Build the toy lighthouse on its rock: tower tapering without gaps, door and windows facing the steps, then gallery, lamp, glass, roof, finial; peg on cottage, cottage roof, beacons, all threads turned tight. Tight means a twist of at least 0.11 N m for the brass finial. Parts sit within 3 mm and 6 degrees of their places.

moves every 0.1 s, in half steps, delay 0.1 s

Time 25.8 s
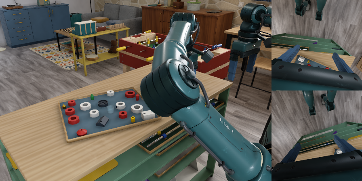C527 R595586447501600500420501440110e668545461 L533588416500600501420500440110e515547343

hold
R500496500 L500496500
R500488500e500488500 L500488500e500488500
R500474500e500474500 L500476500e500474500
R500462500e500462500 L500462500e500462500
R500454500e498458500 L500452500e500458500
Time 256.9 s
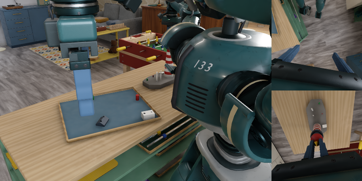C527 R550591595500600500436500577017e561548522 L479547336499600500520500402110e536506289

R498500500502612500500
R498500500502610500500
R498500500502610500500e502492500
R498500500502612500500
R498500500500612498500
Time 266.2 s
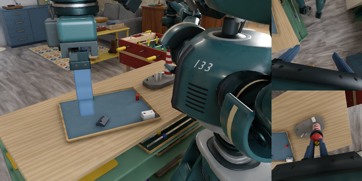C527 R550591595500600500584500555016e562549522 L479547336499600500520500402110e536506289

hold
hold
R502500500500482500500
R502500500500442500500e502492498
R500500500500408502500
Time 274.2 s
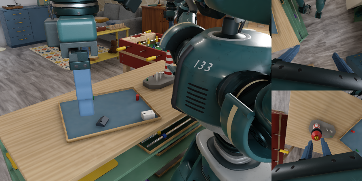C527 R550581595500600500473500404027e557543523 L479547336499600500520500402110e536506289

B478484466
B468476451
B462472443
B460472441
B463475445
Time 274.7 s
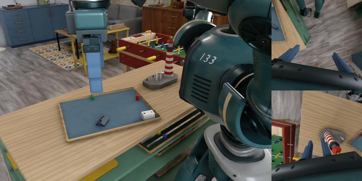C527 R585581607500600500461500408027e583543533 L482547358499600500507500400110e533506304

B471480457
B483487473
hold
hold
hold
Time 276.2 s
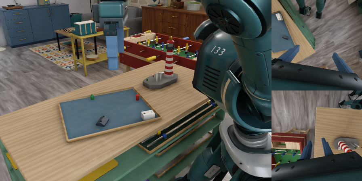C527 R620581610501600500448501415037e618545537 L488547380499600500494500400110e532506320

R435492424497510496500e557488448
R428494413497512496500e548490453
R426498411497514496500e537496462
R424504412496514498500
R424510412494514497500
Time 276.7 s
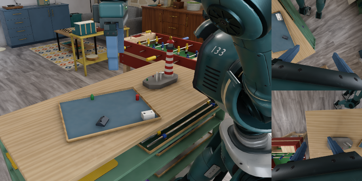C527 R604579591504600498439501420069e632543525 L488547380499600500494500400110e532506320

R426516413494514497500
R426522413495514495500
R426530415495514495500
R428538415494514497500
R429544417496514498500
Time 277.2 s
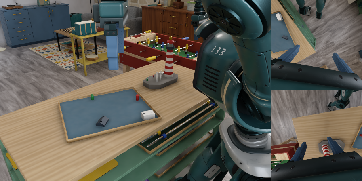C527 R585584568508600494430501428069e635544522 L488547380499600500494500400110e532506320

R431548419496514498500
R431550421494512497500
R431550421494512497500e476510529
R431552421494514497500
R431552421496514498500
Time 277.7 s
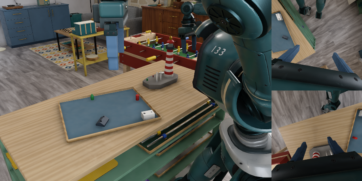C527 R567596547510599489422501437069e632545526 L488547380499600500494500400110e532506320

R431552421496512498500
R431552423496512500500
R431552423494514499500
R431552423494514499500e425518551
R431552423496512500500e415526550
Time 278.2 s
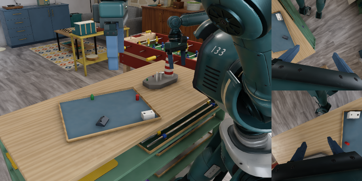C527 R549610526511598484415501447069e618546538 L488547380499600500494500400110e532506320

R431550423496512500500e406532547
R431550421496514500500
R431550421494514499500
R433552423494514499500
R430552425496514500500
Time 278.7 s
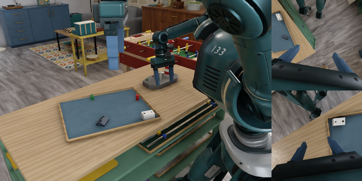C527 R531623505511597478410500457069e592555549 L488547380499600500494500400110e532505320

R430556425496512500500
R436558428494512499500
R449550441496510500500
R461538457498508502500
R479520477498506502500
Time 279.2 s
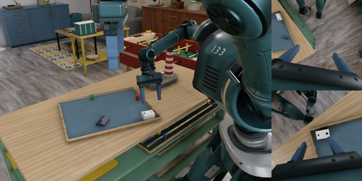C527 R515637487510596473406501467069e565567550 L488547380499600500494500400110e532505320

hold
hold
R500500502
R498504500
R497524492
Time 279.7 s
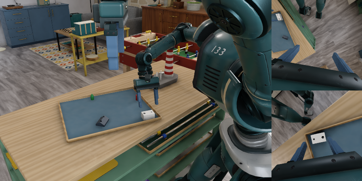C527 R512640484509596472405500470069e561569549 L488547380499600500494500400110e532505320

R496546483
R497554488
R499546494
R500528500
hold
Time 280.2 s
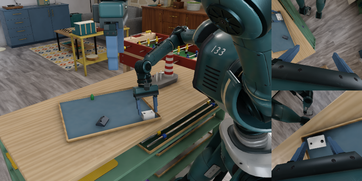C527 R511650481509596472405500469069e557574547 L488547380499600500494500400110e532506320

hold
R500500500500500500460
R500500500500500500460
R500500500500500500460
R500500500500500500460
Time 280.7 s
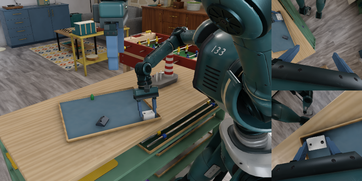C527 R511651481509596472405500469056e557574547 L488547380499600500494500400110e532506320

R500500500500500500490
R500500500500500500490
R500500500500500500490
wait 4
R500468500
R500432500
R500404502
R501396512
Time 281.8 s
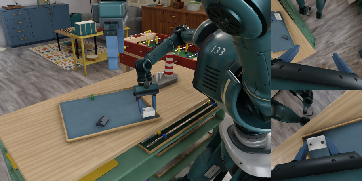C527 R511644481509596472405500470055e559572548 L488547380499600500494500400110e532506320

R507412541500496498500
R513438574500490498500
R516468599500488498500
R517488611500486500500
R518500615500486500500
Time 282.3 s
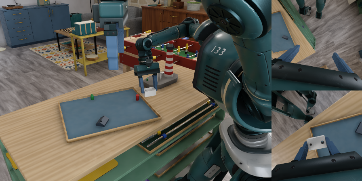C527 R513625495510596473407500464055e571563551 L488547380499600500494500400110e532506320

R518500615500486498500
R518500615500488498500
R519500613500486500500e534488498
R519500613500486500500e528496499
R518498615500486500500
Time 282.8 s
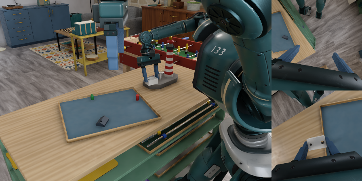C527 R518625525514596474411500454055e584557550 L488547380499600500494500400110e532506320

R518498615500486500500
R518500615500486498500
R517502613502488500500
R516504615502488500500
R516508615502486500500
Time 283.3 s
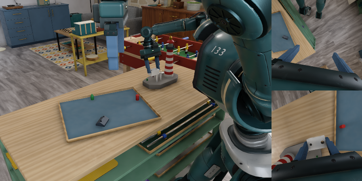C527 R522625555516595475418499443055e585557550 L488547380499600500494500400110e532506320

R515512609500486500500
R513512590500488500500
R508512567502492498500
R504508537502494498500
hold
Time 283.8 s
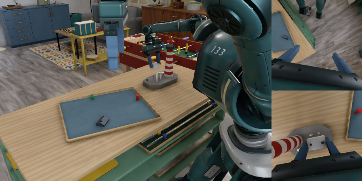C527 R527627580519595477424499435055e577561551 L488547380499600500494500400110e532506320

hold
hold
hold
hold
R512502483
R524502465
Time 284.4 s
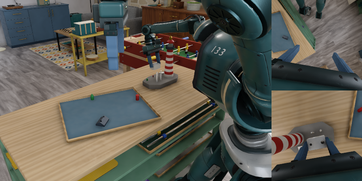C527 R527628582520596478425500434055e576561551 L488547380499600500494500400110e532506320

R529500461
R522500470
R510504485
R502508496
R500510502
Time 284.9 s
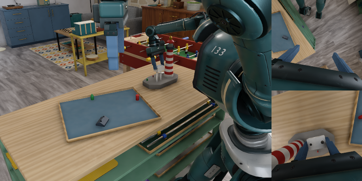C527 R532628575519596478425500434055e585557550 L488547380499600500494500400110e532506320

R500512502
R500512500
R500510500
hold
hold
